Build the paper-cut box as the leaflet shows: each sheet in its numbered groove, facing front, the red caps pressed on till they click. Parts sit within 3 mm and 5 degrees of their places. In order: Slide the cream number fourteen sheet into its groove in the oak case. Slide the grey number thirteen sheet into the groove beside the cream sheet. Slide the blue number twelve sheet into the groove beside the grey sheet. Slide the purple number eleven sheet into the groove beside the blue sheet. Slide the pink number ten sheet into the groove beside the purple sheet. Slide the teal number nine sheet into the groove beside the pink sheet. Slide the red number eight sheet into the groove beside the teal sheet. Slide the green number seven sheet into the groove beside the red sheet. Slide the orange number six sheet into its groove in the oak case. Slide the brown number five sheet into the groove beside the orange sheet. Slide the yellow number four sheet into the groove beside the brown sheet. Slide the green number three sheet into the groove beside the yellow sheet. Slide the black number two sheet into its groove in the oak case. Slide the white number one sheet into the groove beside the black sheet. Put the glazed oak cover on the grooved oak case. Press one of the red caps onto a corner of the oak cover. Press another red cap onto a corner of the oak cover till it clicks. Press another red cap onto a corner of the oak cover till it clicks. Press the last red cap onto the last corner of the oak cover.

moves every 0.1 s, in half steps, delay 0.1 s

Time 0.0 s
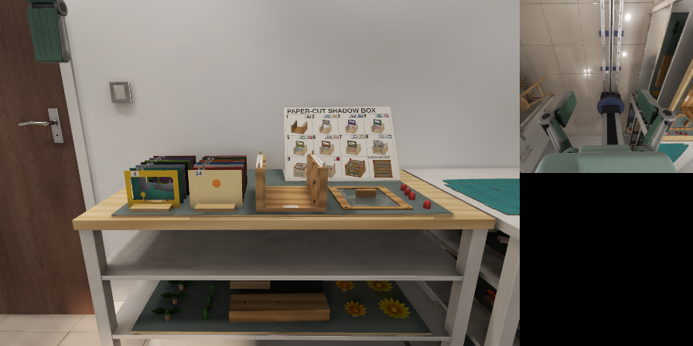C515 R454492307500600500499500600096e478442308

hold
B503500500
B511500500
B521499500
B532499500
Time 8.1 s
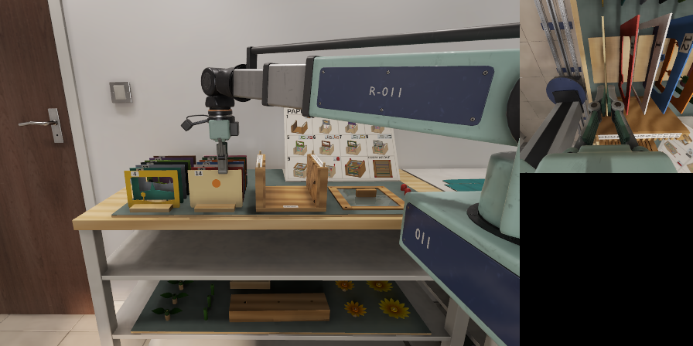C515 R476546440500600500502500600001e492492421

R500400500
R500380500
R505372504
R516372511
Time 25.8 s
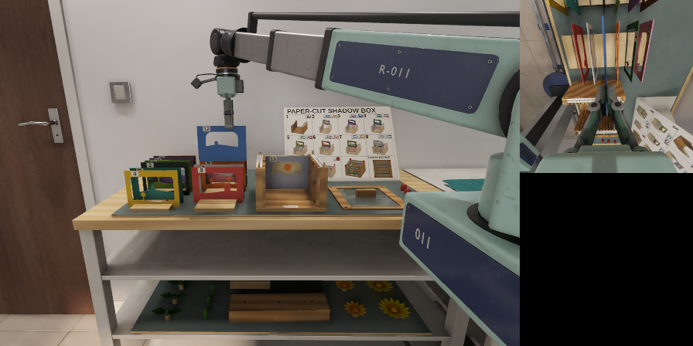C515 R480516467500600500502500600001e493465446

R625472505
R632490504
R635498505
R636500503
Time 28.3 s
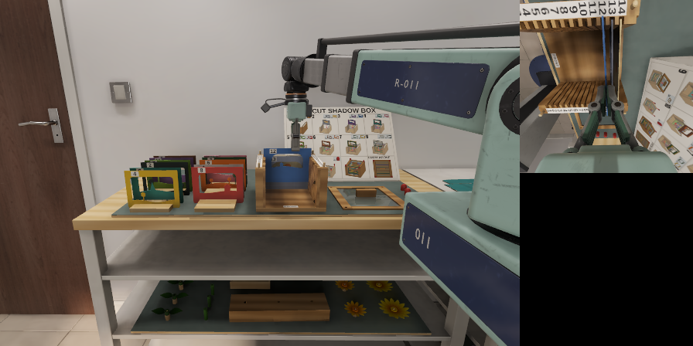C515 R529538468501600500502500600001e537483445

R500518500501500502515
hold
hold
hold
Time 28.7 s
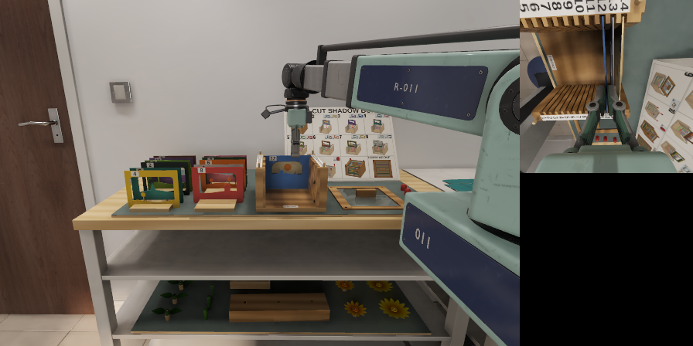C515 R529541468500600500502500600021e537487444

hold
hold
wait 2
R490472503
R474446505
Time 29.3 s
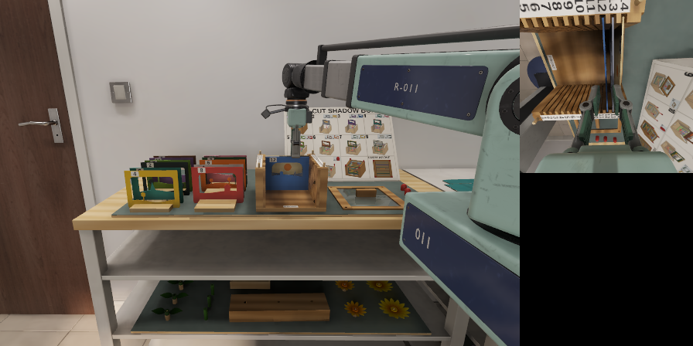C515 R529541468500600500502500600021e537487444

R439444512
R405462518
R380482522
R370494525
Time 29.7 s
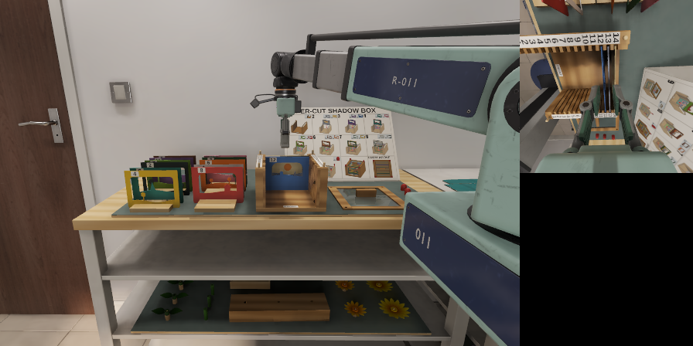C515 R516533470500600500502500600021e525480447

R369498523
R367500524
R367500524
R367500524
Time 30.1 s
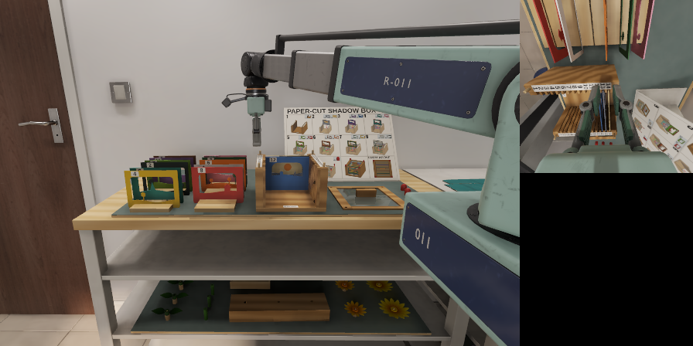C515 R496532474500600500502500600021e510479451

R367500524
R369500523
R369500523
R369500523
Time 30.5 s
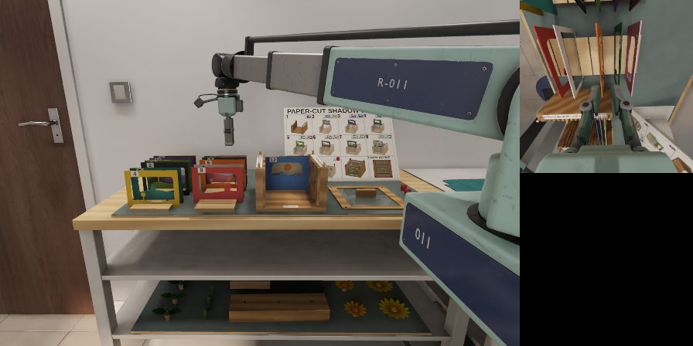C515 R474532478500600500502500600021e490479457

R367500524
R367500524
R367500524
R372504523
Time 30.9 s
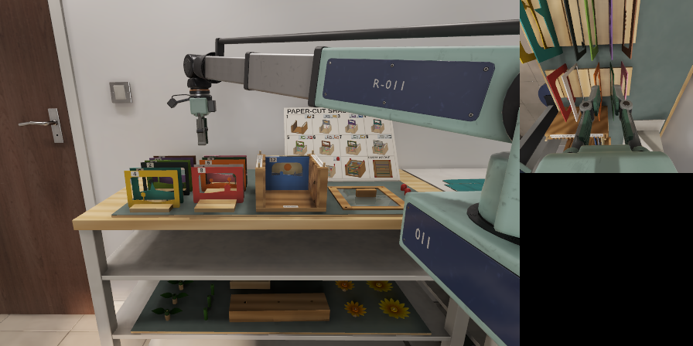C515 R452532482500600500502500600021e470479462

R389524520
R415542515
R449540509
R475526504
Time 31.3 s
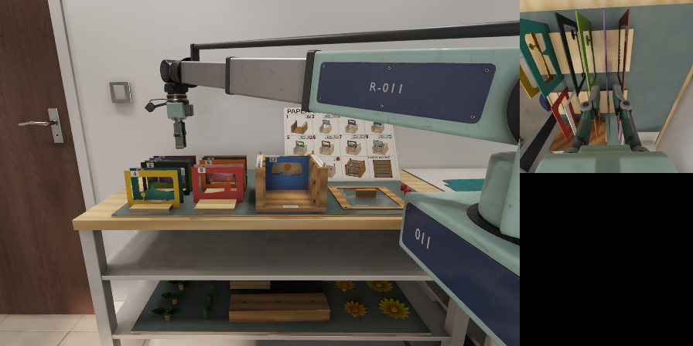C515 R434537485500600500502500600021e452481466

hold
hold
hold
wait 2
R499516498
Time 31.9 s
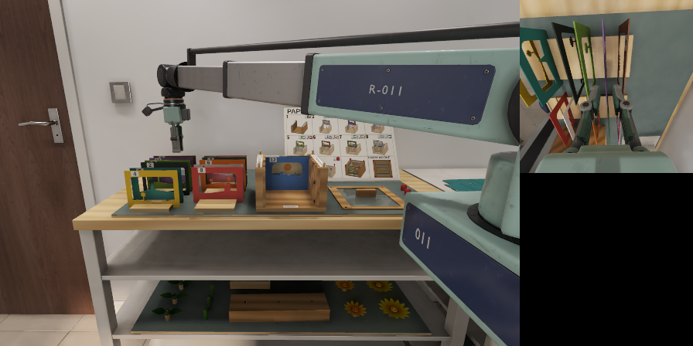C515 R432539485500600500502500600021e449484467

R497530500
R497542500
R497540500
R499528498
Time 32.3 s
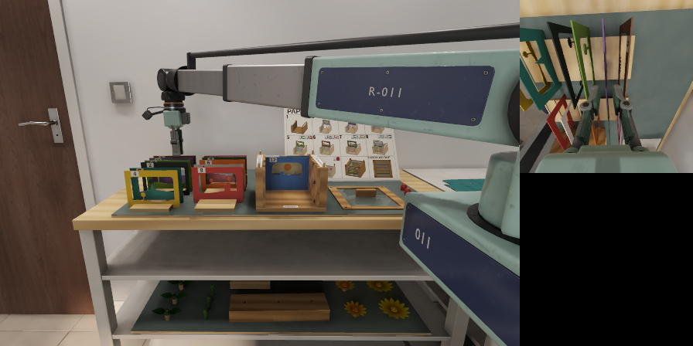C515 R432543485500600500502500600021e449488467

hold
R500506500
R500502500500500500479
hold
